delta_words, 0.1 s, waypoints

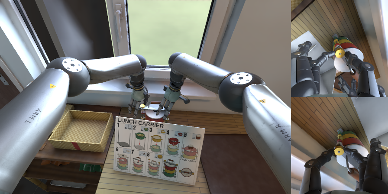R 137 572 565, -6 100 8, -64 3 -77, 24, tips 0 -22 145, 23 85 143, 0 19 147, -23 85 142. L -20 571 577, 10 99 12, 67 -15 72, 24, tips 0 23 145, 23 -78 145, 0 -19 146, -23 -85 143. Base. Head 4 41. Camera 1563, 0 66 75, 100 0 0

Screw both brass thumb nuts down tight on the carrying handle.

R down 1 near 1 tipaway 2 ccw 35 tipright 3 open 3t500498499i500502499m500503500r500502498 L left 1 away 1 tipnear 4 ccw 35 tipright 4 open 3t500502500i500497499m500497500r500499500 B500500500 E499500
